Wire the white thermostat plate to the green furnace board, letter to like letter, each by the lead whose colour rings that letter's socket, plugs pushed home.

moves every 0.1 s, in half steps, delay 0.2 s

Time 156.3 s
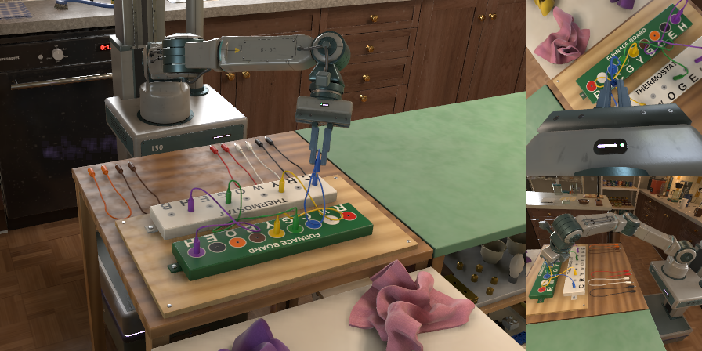C529 R536656546493582443401500513011e462626614

R455500474500508500500 B500500522
R451500472500508500500 B500500523
R450500470500508500500 B500500524
R449498468500510500500 B500500524
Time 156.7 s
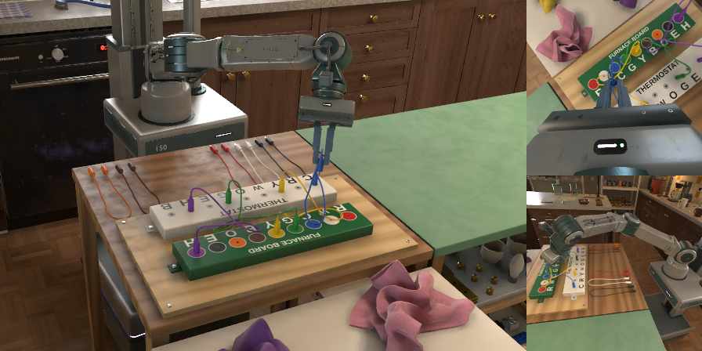C529 R538656547493582443401500512011e463626614

R447498468500510500500e472506490 B500500524
R445500468500510500500 B500500523
R443502466500510500500 B499500523
R446500466500510500500 B499500523
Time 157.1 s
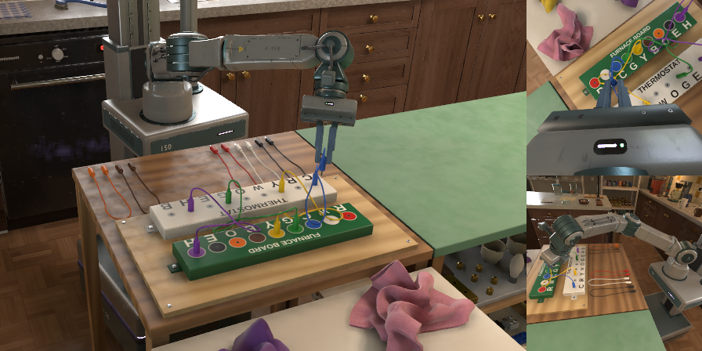C529 R539656548494582443401500512011e464626615

R447498468500508500500 B500500523
R448500470500508500500 B500500522
R449500469500508500500 B500500520
R448498469500510500500 B500500519
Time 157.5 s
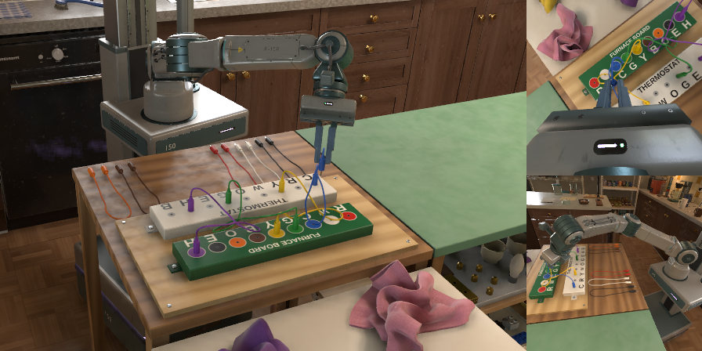C529 R539656548494582443401500511011e463626615

R452500471500508500500 B500500517
R457502474499508502500 B500500516
R459500474499508502500 B500500514
R464498478500506500500 B500500512
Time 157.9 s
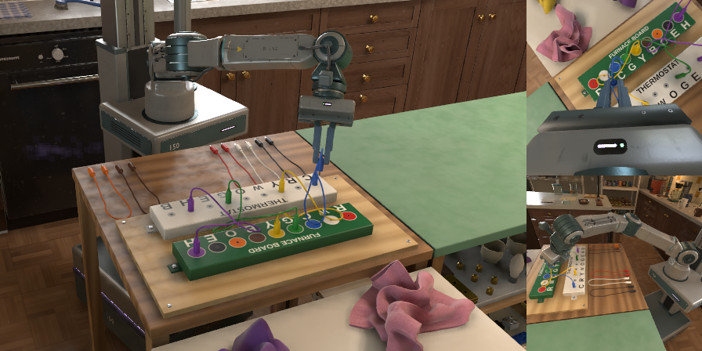C529 R538656547493582443401501512011e463626616

R466498481500504500500e481506492 B500500510
R470498484500504500500 B500500508
R477502484500504500500 B500500506
R482500488500504500500 B500500504
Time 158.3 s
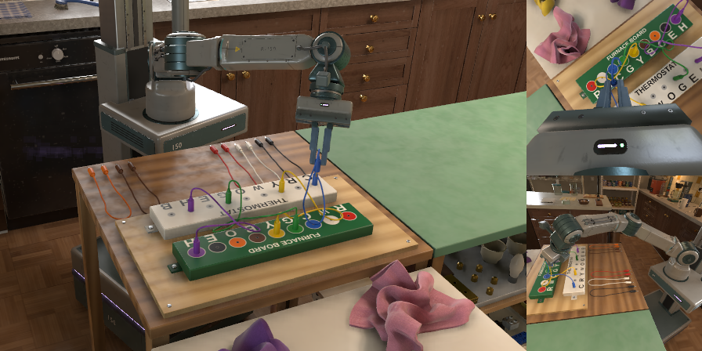C529 R535656546493582443401500513011e462627615

R484500492500504500500
R488500493
R491500495
R494500498
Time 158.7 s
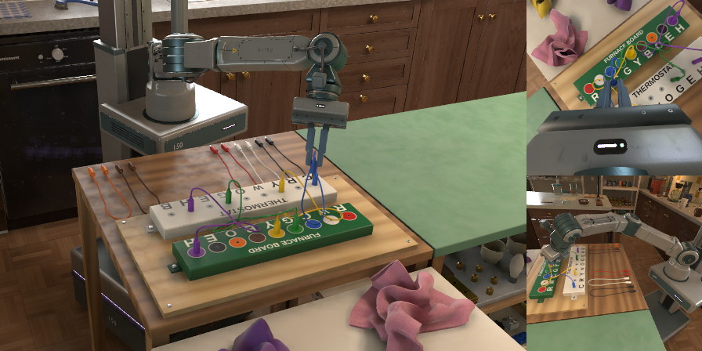C529 R533656544491582443401500515011e461627615

hold
R498498499500502500500
hold
hold
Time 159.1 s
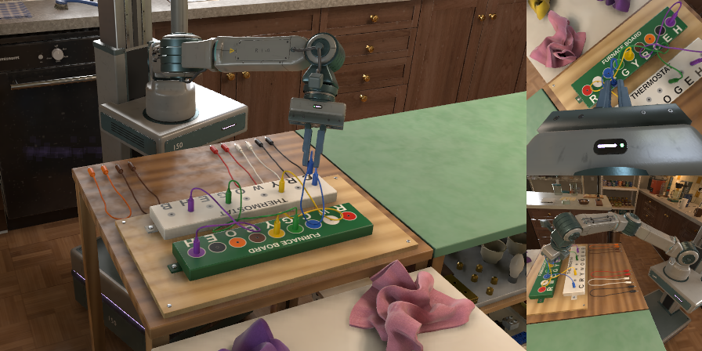C529 R532656544491582443401500515011e461627615

hold
R506510484
R511522465
R515536450
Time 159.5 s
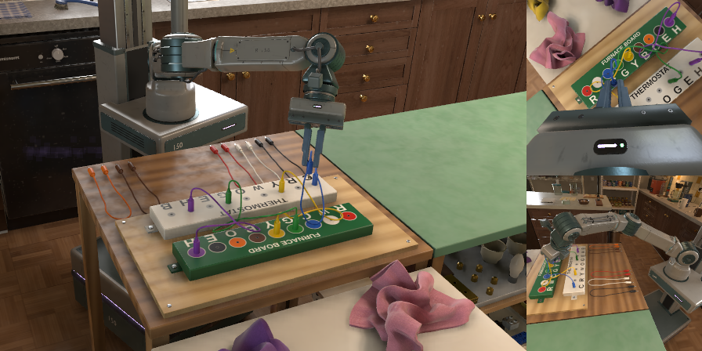C529 R532656543491582443401500516011e461627615

R515544447
R512552461
R504554477
R498546490
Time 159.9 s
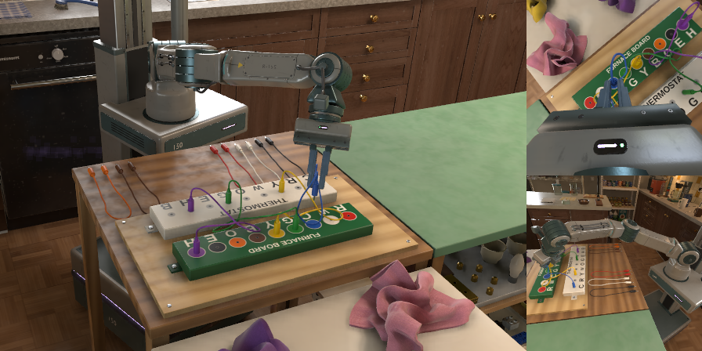C529 R536666532491582443401500516011e470634615

R494534498
R499518502
hold
hold
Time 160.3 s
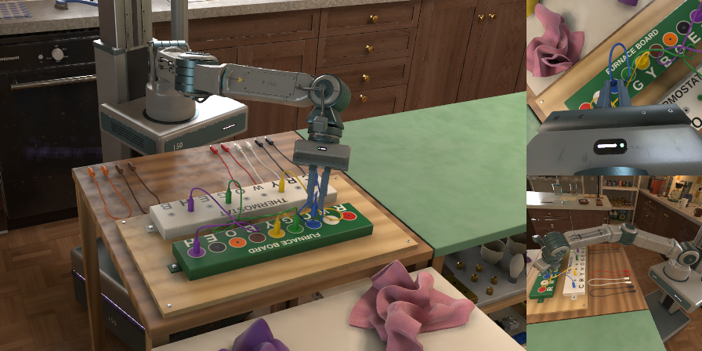C529 R535674531491582443401500516011e468637614

R500500500
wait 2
R498502496
R498504490
R499506492
R500506500
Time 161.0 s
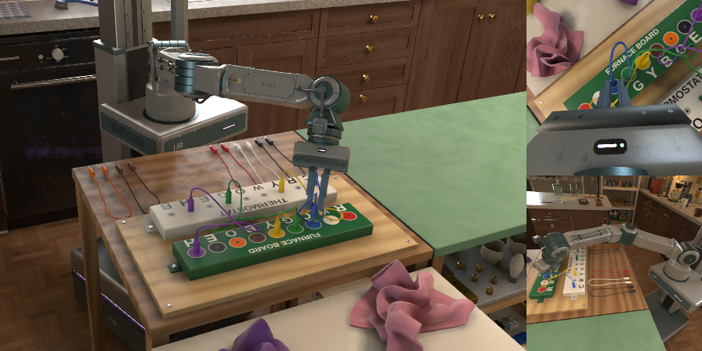C529 R535674531491582443401500516011e469638614

R497504513
R496500523e477482499
R498498527e479478501
R500498528
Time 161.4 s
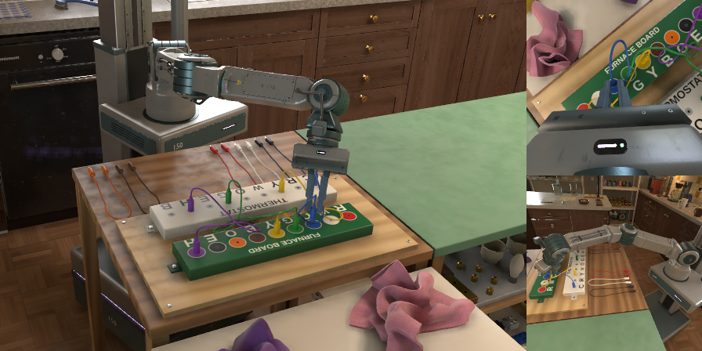C529 R535675532491582443401500516011e468638613

R498502524
R498500522
R500498513
R499498502
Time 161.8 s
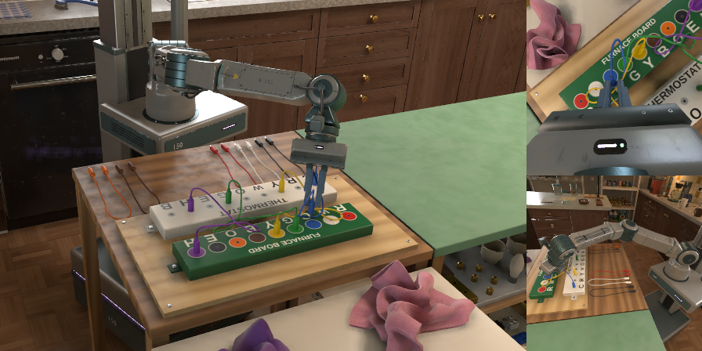C529 R534675537491582443401500516011e463634613

R503498484
R506496471
R506496468
R503496474
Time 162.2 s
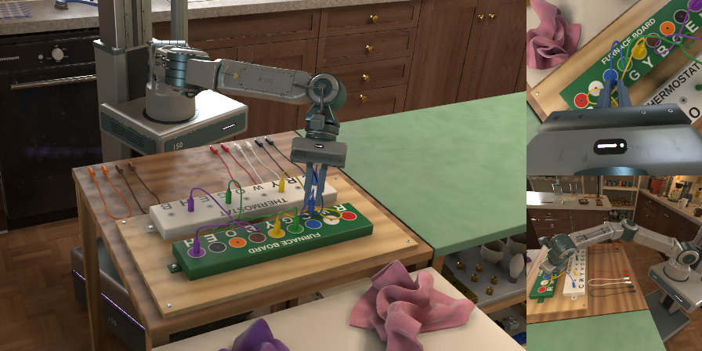C529 R534675536491582443401500516011e463634613

R503498484
hold
hold
hold
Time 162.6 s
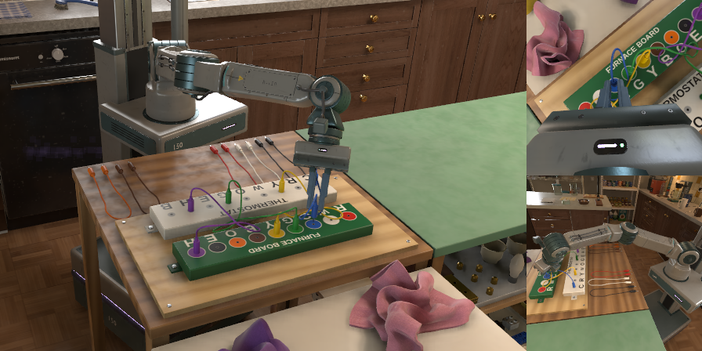C529 R535674531491582443401500516011e469636614

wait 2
R499502502
R499506502
R498508499
R498510499
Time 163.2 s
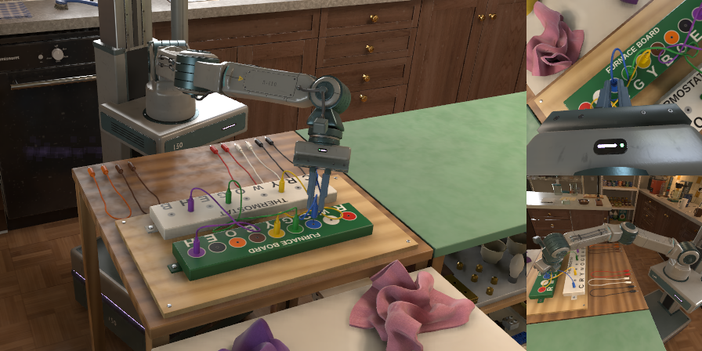C529 R535674531491582443401500516011e469636614

R500512500
R500512500
R498514499
R498516499
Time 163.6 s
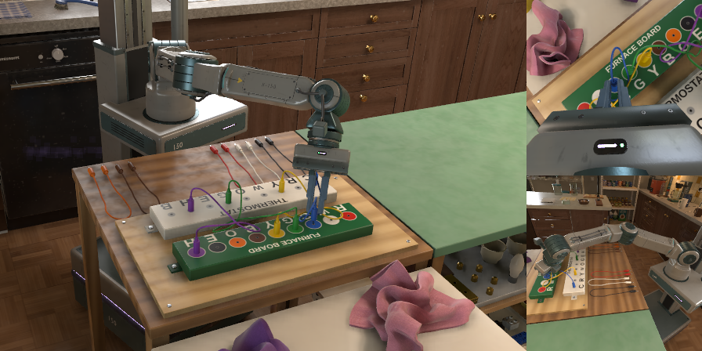C529 R535676531491582443401500516011e468637614

R498520499
R500520500
R500524500
R498528499
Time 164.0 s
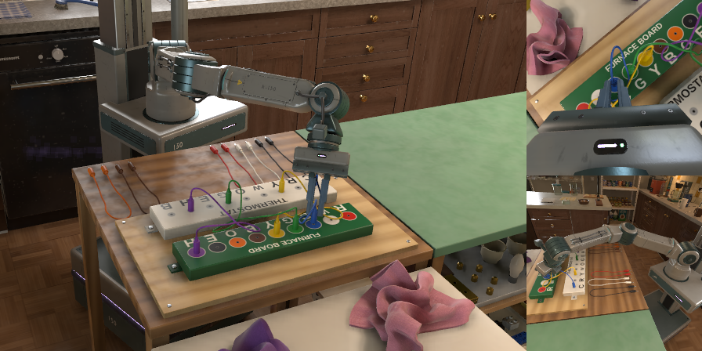C529 R535677531491581442401501516011e468637613

R498530499
R501502498502500501500
hold
R501496498503500500500
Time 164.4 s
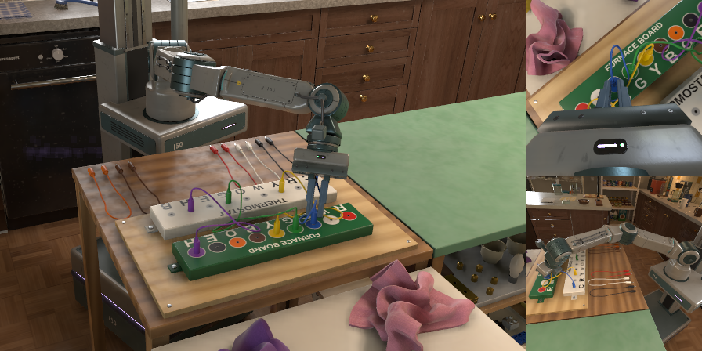C529 R535679532491581441401501516011e467637613

hold
hold
hold
R500498500
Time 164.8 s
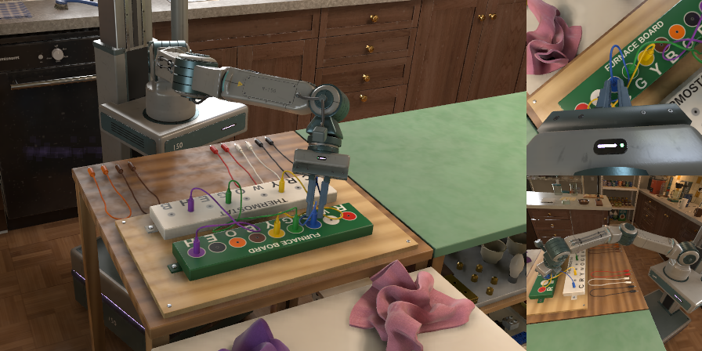C529 R535678531491582443401500516011e468638613

R500502500500500500500
R500508500
R500512500
R500518500
R498522499
R498526499
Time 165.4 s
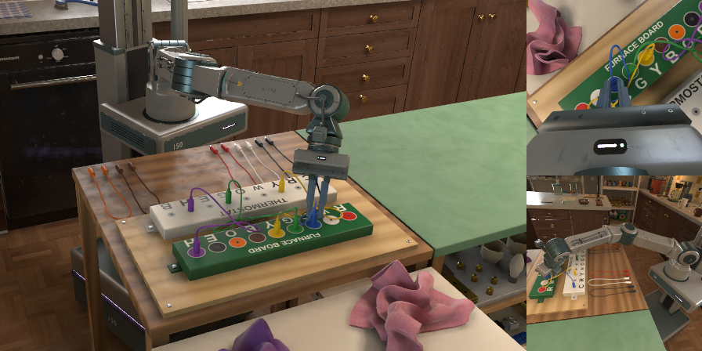C529 R535679531491581442401500516011e468638613

R498532499
R500536500
R500536500e503504500
R503504497500500500500e500500500
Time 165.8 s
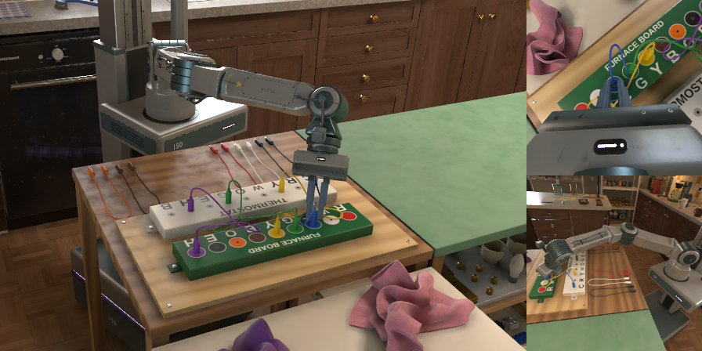C529 R535679532492580441401501516011e467638613

R501500498504500501500
hold
hold
hold
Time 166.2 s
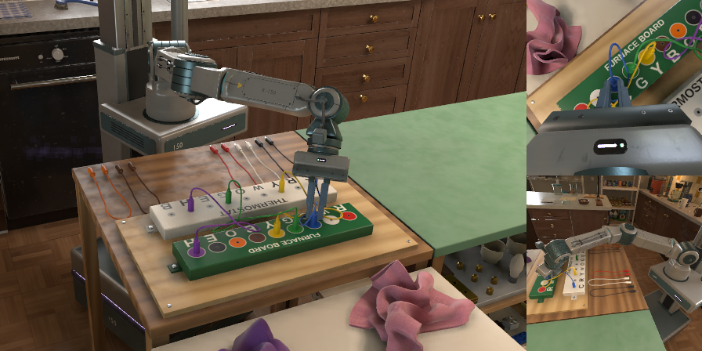C529 R535680531491581442401500516011e467638613

hold
R500500500
R500500500503500500500
R500498500
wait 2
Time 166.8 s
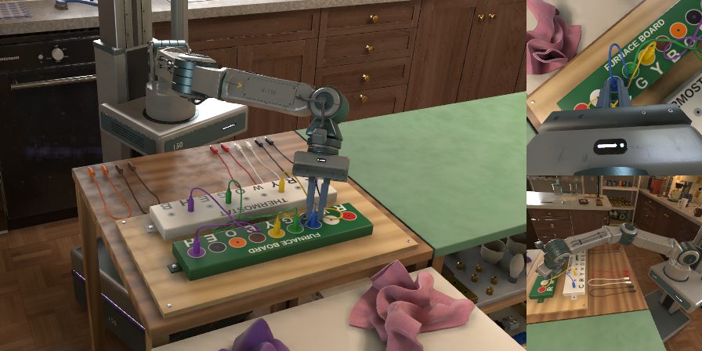C529 R535680531491582443401500516011e468638613

R499498502500500500511
hold
hold
R500500500
R502490507
